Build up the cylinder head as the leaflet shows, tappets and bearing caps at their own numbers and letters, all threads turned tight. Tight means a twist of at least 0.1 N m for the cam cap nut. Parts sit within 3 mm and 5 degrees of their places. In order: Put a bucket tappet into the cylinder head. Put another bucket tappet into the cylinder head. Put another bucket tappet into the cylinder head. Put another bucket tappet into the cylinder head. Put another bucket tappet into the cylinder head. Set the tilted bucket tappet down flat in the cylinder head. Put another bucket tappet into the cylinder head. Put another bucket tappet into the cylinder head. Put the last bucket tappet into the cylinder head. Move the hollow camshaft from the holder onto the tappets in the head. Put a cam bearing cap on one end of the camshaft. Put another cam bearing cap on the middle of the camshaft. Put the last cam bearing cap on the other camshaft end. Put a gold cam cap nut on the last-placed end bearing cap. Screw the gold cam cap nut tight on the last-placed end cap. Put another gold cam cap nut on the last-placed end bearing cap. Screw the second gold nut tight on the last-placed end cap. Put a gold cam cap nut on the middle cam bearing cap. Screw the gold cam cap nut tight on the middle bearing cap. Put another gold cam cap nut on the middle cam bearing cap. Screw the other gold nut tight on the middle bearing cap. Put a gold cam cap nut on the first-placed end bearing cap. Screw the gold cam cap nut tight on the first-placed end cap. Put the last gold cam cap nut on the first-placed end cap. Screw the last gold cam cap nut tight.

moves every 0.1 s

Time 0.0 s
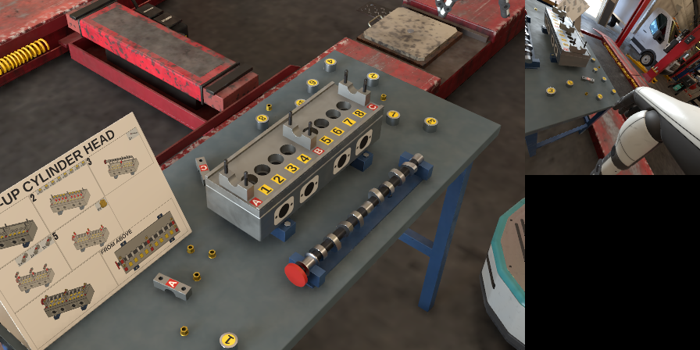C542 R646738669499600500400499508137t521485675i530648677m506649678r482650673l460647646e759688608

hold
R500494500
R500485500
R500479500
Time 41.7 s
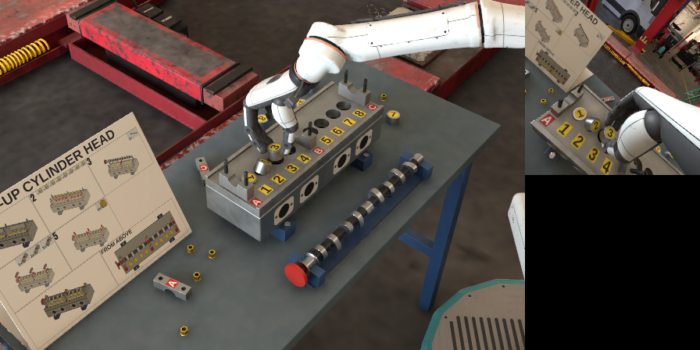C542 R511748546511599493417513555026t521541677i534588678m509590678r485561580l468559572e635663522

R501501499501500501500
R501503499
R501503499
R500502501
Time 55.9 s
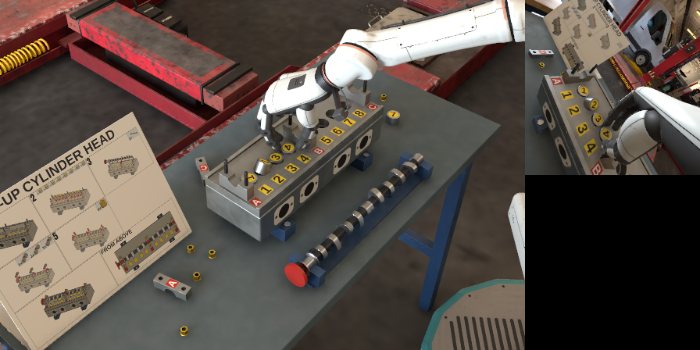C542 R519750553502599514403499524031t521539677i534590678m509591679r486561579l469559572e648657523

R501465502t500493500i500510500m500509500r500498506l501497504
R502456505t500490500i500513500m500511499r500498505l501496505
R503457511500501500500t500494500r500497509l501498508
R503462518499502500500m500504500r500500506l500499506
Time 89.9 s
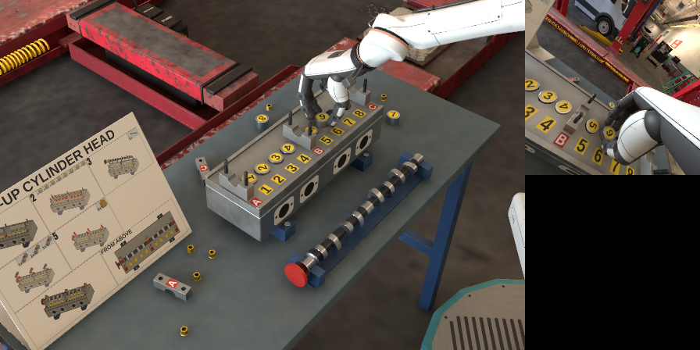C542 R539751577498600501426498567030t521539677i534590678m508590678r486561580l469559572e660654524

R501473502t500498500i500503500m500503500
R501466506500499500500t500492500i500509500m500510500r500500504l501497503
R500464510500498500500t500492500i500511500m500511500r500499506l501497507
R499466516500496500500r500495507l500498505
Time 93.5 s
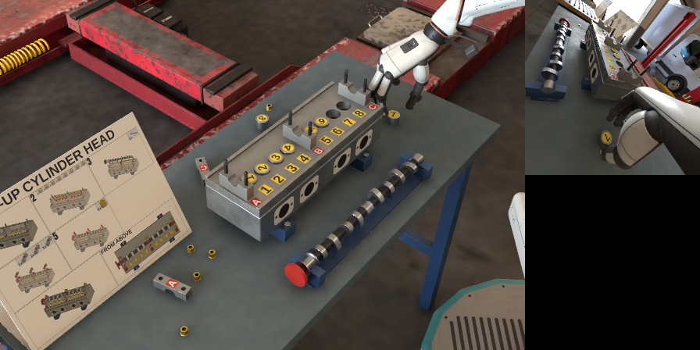C542 R591775616498600499403497478052t521530676i534603678m508603678r486557594l469556584e663659549

R498511504501499500500
R498514503t500504500i500495500m500495500
R499513501501500500500t500504500i500495500m500495500
R500510500i500495500m500495500
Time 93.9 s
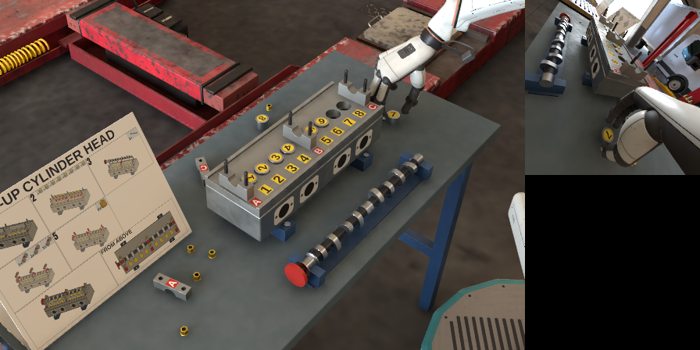C542 R590780617498600500403498477040t521535677i534596678m509596678r486557594l469556584e661661552

R501506500t500504500i500495500m500495500
R501503500t500504500i500495500m500495500
Rt500504500i500495500m500495500
Rt500504500i500495500m500495500
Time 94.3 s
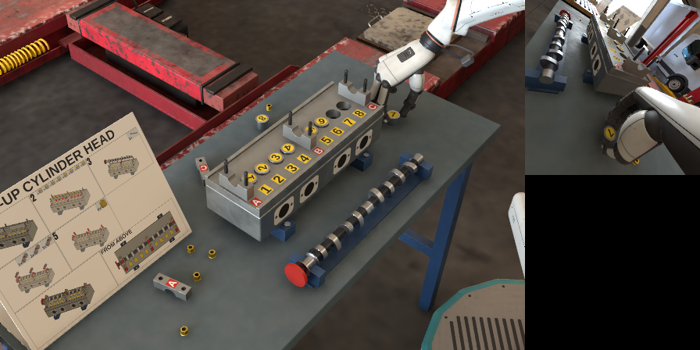C542 R591782617498600500403498477030t521539677i534590678m509590678r486557594l469556584e661661553

R500499499t500501500i500499500m500499500
Rt500507498i499498499m500497498r500500499l501500499
Rt501513497i499496498m500495497r500500496l501501496
Rt501516496i499493498m499493497r500500496
Rr500500496l501501496
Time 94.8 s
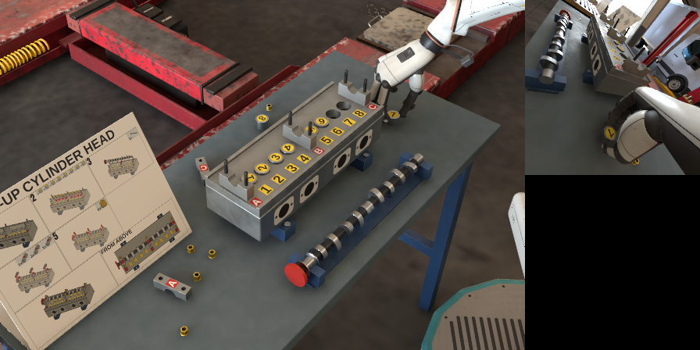C542 R591782617498600500403498477027t522541676i533589678m509589678r486557590l470556581e661661553

Ri499493498m500492497r500500496l501501497
Rm500492497r500500496l500501497
R500497499r500501496l500501497
R500486499r500501496l500501497
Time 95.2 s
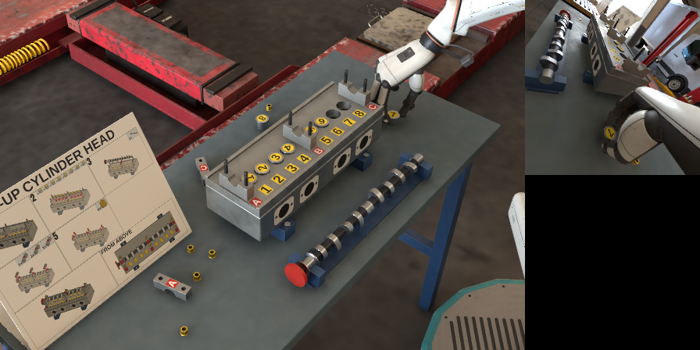C542 R591782617498600500403498477027t521541676i534589678m509589678r486557585l470558577e661661553

R500473499
R499460499500501500500r499501496l500501497
R497451497500502499500
R495446496500503499500
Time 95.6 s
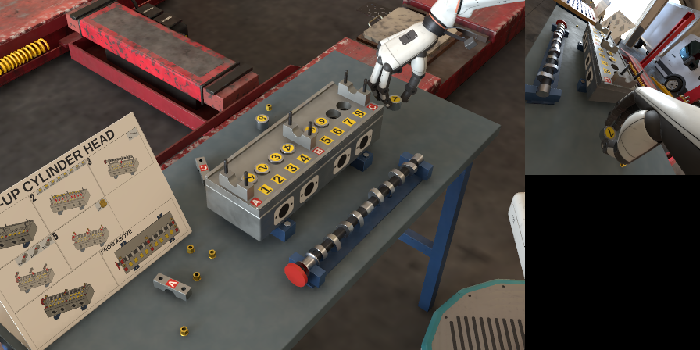C542 R590766617498600500402498479027t521541676i534589678m509589678r486558581l469559573e664658546

R493446494500503499500r500502499l500500499
R490448492500505499500
R486451490500507499500
R483456488500509498500r499502499
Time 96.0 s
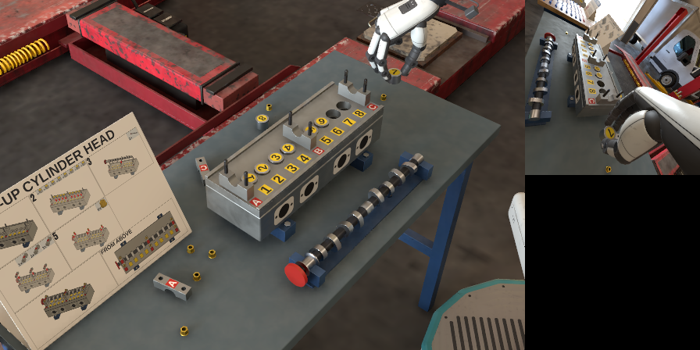C542 R586744614499600501401499486027t521541676i534589678m509589678r486560580l469559572e668654536

R481462486500510498500
R478470483500512498500
R475475481500513498500
R472483479500514498500
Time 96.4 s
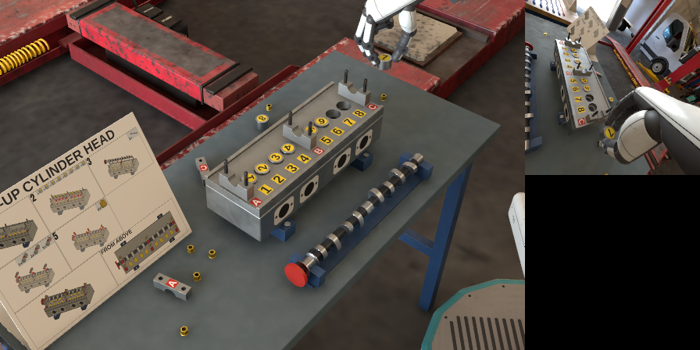C542 R576730607503600500400503504027t521541676i534589678m509589678r485561579l469559572e669653530

R472489479500515498500
R470495478500516498500
R468499476500517499500
R468504476499517499500
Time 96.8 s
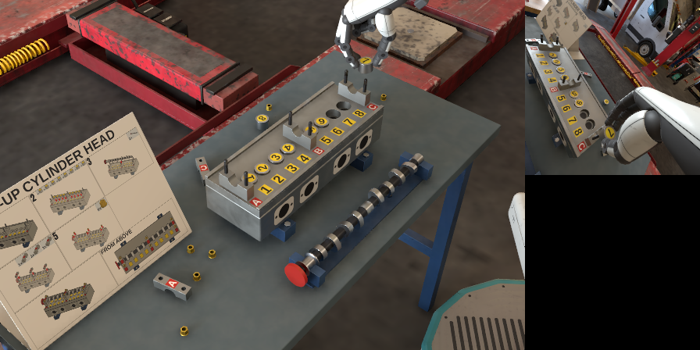C542 R563728598507600498404507528027t521541676i534589678m509589678r485561579l469559572e668653526

R469508477499516498500
R471515478499515498500
R474522480499514499500
R480529485500511499500
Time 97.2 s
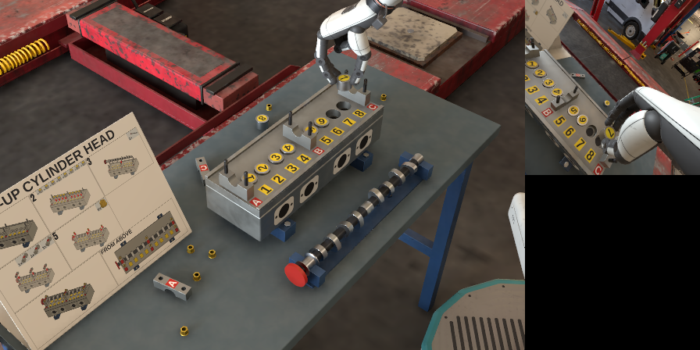C542 R550734588510599494413512549027t521541676i534589678m509589678r485561579l469559572e663654527

R487532490500508499500
R494528494
R499521497
R500511499500500501500
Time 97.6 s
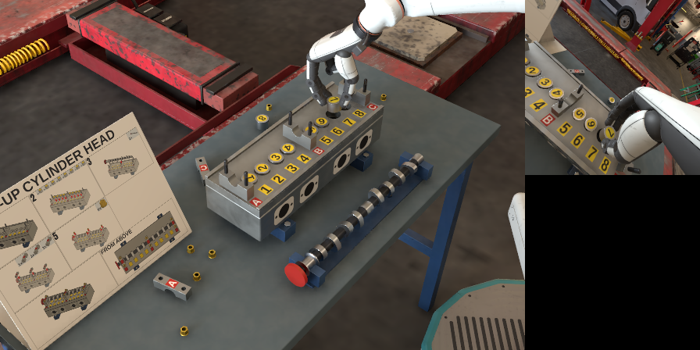C542 R546746585511599493417513555027t521541676i534589678m509589678r485561579l469559572e658655528

hold
hold
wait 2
R501499500
R502499500
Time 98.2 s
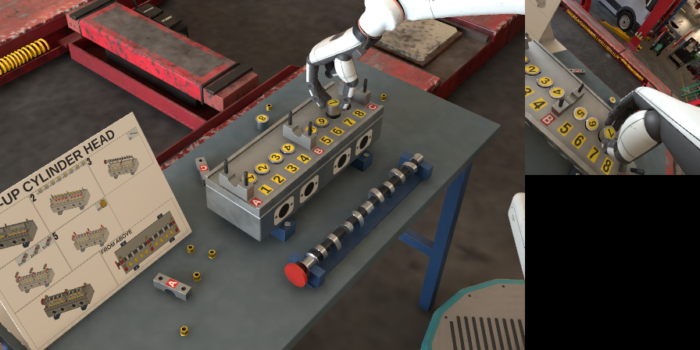C542 R546748585510599493417512555027t521541676i534589678m509589678r485561579l469559572e658655528

hold
hold
hold
R501500500500501500500
R501502501
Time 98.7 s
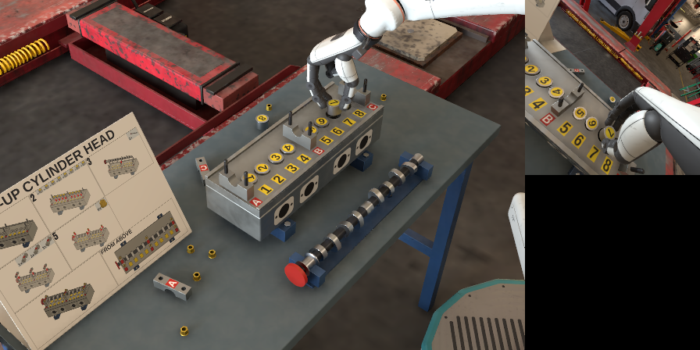C542 R546748585510599493418512555027t521541676i534589678m509589678r485561579l469559572e658655528

R500503500
R501503500
R500503500
R499502501
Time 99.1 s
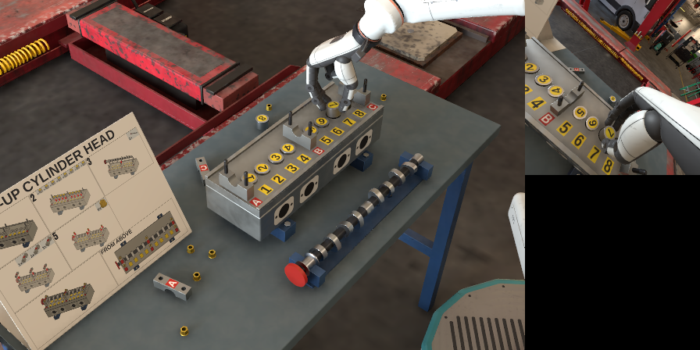C542 R546750586510599493418513555027t521541676i534589678m509589678r485561579l469559572e657655528

R500501501501500502500
R502501499503500505500
R504501498505500507500
R505502497506500508500
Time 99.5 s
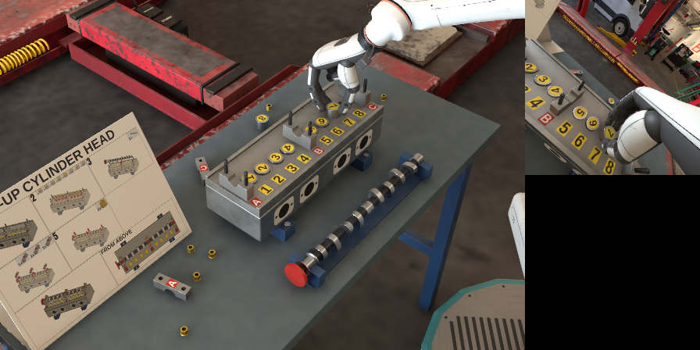C542 R546751586505600497417506556027t521541676i534588678m509589678r485561579l469559572e660654527

R504502497505500507500
R502501498502500504500
hold
hold
R501498500t500511497i499495498m500495498
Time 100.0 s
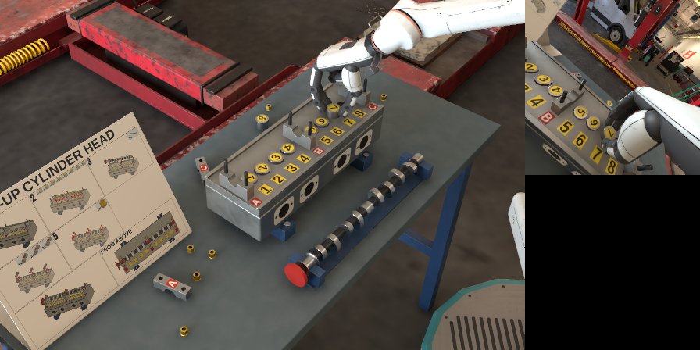C542 R547751585498600501417498556027t521541676i534588678m509589678r485561579l469559572e664653525

Rt500504499i500498499m500498499
R501498500t500499500i500501500m500501500
R500497501t500499500i500501500m500501500
R497490503500499500500t500499500i500502500m500502500
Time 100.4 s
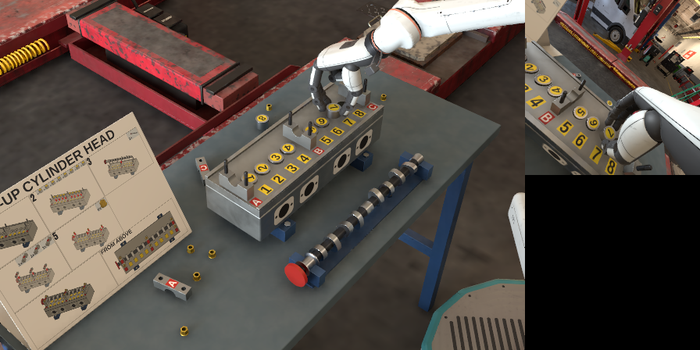C542 R547751585498600501417498556030t521539677i534590678m509590678r485561579l469559572e664653525

R492484505501496500500t500498500i500502500m500502500
R485484510501493500500t500495500i500507500m500507500r500499502l500499502
R479489514501490499500t500490500i500512500m500512500r501495505l501496504
R473495519502487499500t500493500r500499507l501499506
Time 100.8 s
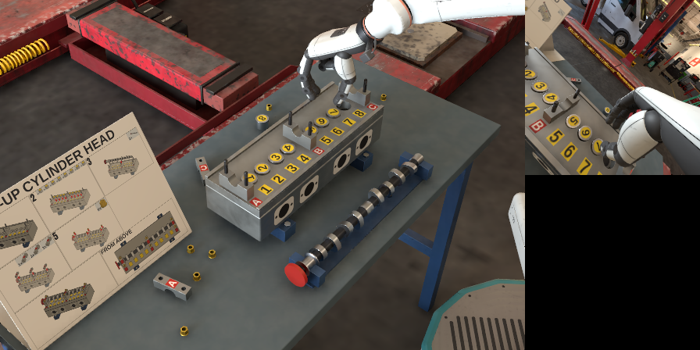C542 R540745589499600502412498547043t521533677i534598678m509598678r486559582l469557574e659654528

R469498522503484499500r500499505l501499504
R466501523503484500500l500501505
R466503523503484500500r500500503
R467505522503484501500r500500503l501500502
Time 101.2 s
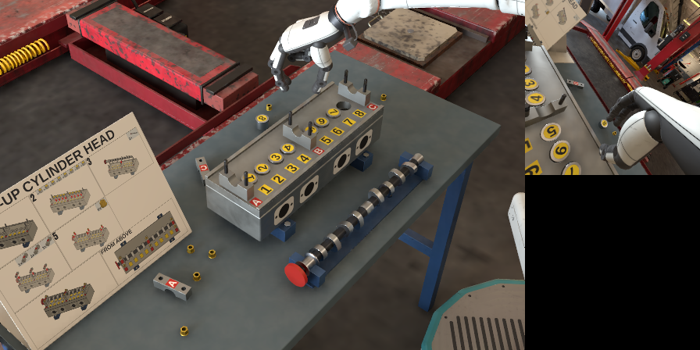C542 R526745599501600506403499525053t521530677i534603678m509603678r486558588l469557581e645661538

R468507521503484501500r500500503l501500502
R471511520502486501500r500500503
R474515518502487501500r500500503l500499502
R478519516502489502500
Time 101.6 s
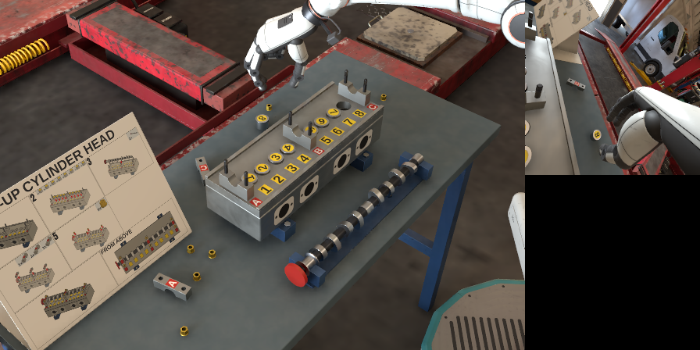C542 R513750608499600510400499503053t521530677i534603678m509603678r486558592l469557583e632673549

R480522514502490502500r500499502l501499501
R484526511502492502500l501499501
R488529509502493501500
R493532505501495501500
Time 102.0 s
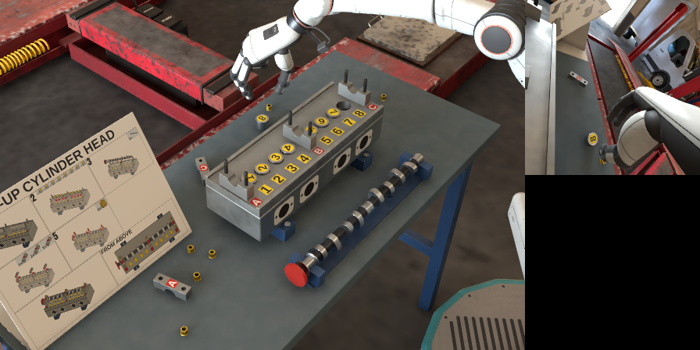C542 R506759613497599512400498491053t521530677i534603678m509603678r486557594l470555584e623683556

R497532502501497501500
R500528500
R502522498500499501500
R502512498
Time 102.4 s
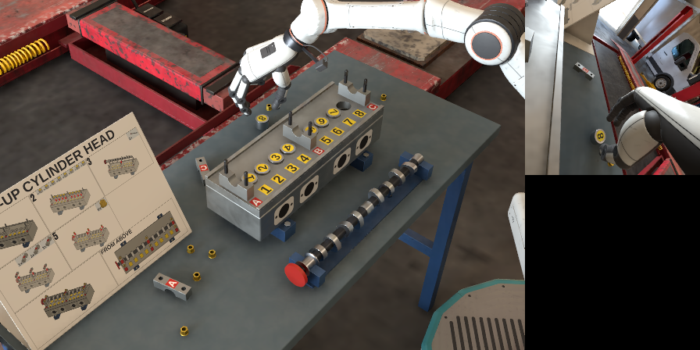C542 R504774614496599513401498486053t521530677i534603678m509603678r486557594l470555585e621687558

R501503500
hold
R501499499
hold
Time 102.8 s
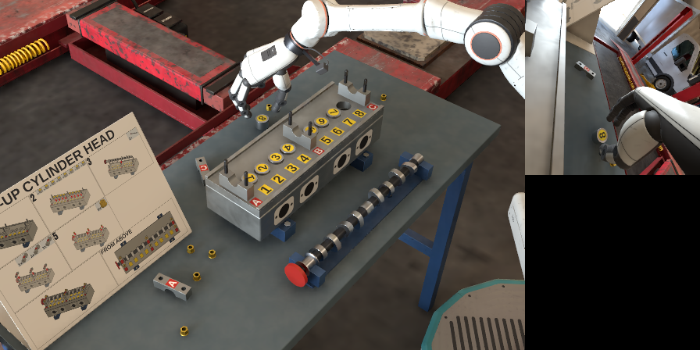C542 R505775615496599513401498486053t521530677i534603678m509603678r486557594l470555585e621687558

hold
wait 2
R501504498t500505500i500497501m500495500
R501510497501500500500
R501513497t500505500i500495500m500495500
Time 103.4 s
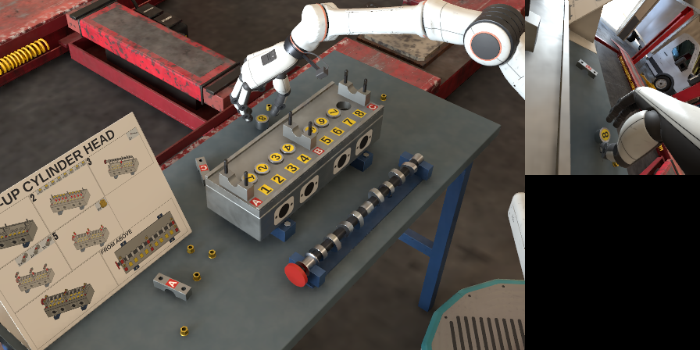C542 R505778614496599513401498486044t521534677i534600678m509599678r486557594l470555585e621687558

R501511498t500504500i500494500m500495500
R501509499t500504500i500494500m500495500
R501506499t500504500i500494500m500495500
R501503499t500504500i500494500m500495500
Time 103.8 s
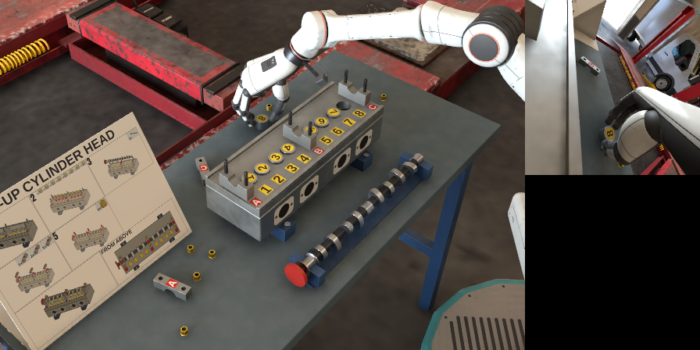C542 R505782614496599513401498486034t521538677i534593678m509593678r486557594l470555585e620688558

Rt500504500i500494500m500495500
Rt500505500i500494500m500495500
Rt500501500i500498500m500499500
Rt500507498i499497498m500497498r500500499l500501499
Rt501513496i499495497m500495497r500500496l501500496
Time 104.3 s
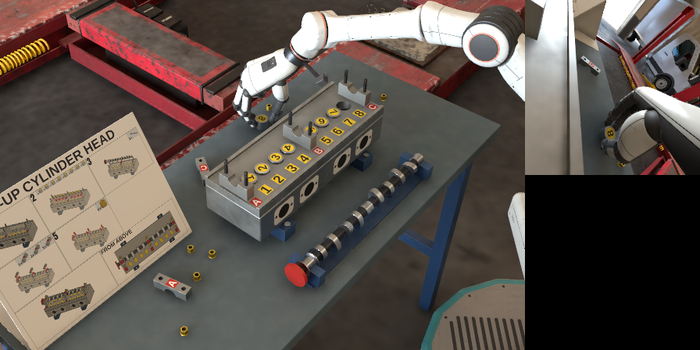C542 R505782614496599514401498486028t521540677i534588678m509590678r486557594l470555584e620688558

Rt501516496i499493498m500493497r500500496l501501496
Rr500500496l501501496
Rr500500496l501501496
Rr500500496
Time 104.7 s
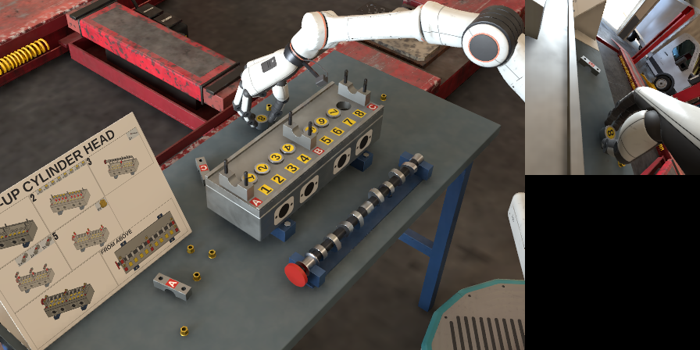C542 R505782614496599514401498486026t521541676i534588678m509590678r486557588l470557579e620688558

R500496499r500501496l500501497
R499486499r500501496l500501497
R497475499
R498467499500501500500r499501497l500501497
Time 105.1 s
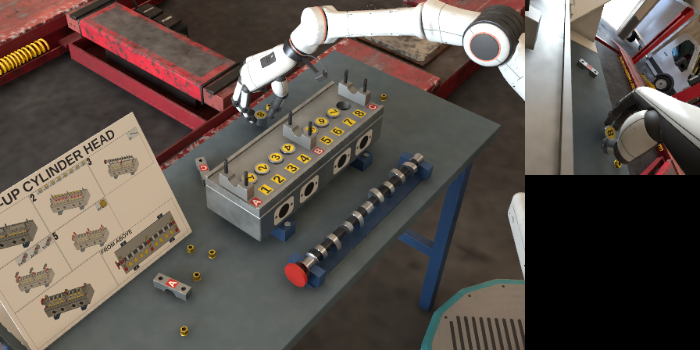C542 R504779614496599513401498486026t521541676i534588678m509590678r486558583l470558575e621687557

R501466497500502499500
R507462495500503499500r499502498l500501498
R513461493500503499500
R520463491500504498500
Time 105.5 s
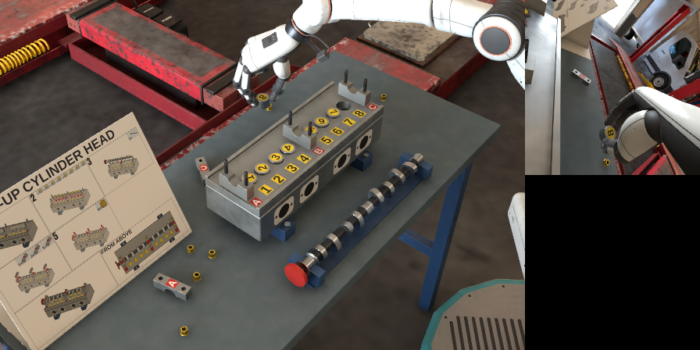C542 R506762612497599513401499489026t521541676i534588678m509590678r486559580l469559573e625681554

R524467490501506498500r500502499
R528471488501507497500
R531473486500507497500
R535477485499508496500
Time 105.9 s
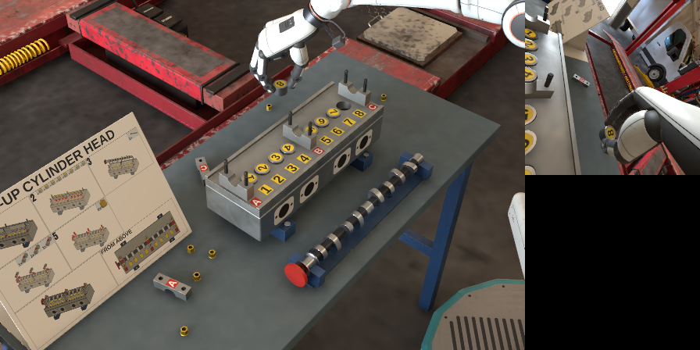C542 R518749607501599514400501499026t521541676i534588678m509590678r486561580l469559572e635669546

R539480484499509496500
R543483483500509496500
R546486481500510495500
R545490482499510495500
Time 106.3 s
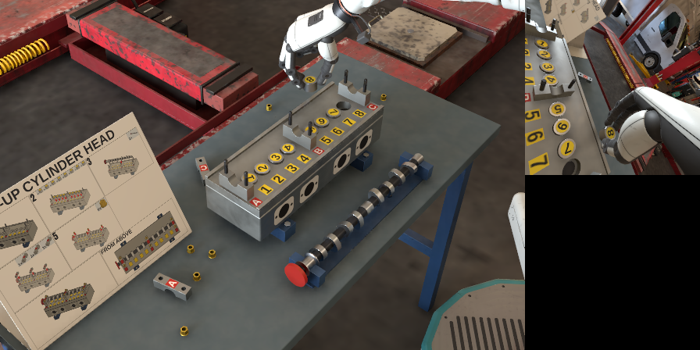C542 R536742600507599513401506514026t521541676i534588678m509590678r486561580l469559572e650659536

R541495483499509495500
R535503486499508496500
R527510489499506496500
R517515493499504497500
